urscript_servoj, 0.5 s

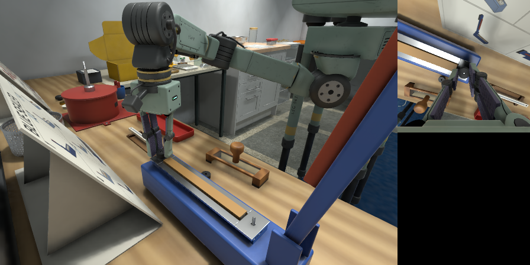R joints 54 105 -80 82 -76 102 6, 776 -108 910, 0 0 -100, 42 -91 0, 22. Torso joints 554. Base. Camera 979 268 1161, -57 -69 -46, -77 64 0
servoj([0.9378, 1.8374, -1.3926, 1.4266, -1.3250, 1.7829, 0.1000])
rq_move(208)
set_torso([0.554])
set_base([0.000, 0.000, 0.0000])

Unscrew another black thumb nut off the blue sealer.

servoj([0.9332, 1.8265, -1.3784, 1.4257, -1.3434, 1.7967, -1.0890])
rq_move(228)
set_base([0.000, 0.000, 0.0003])
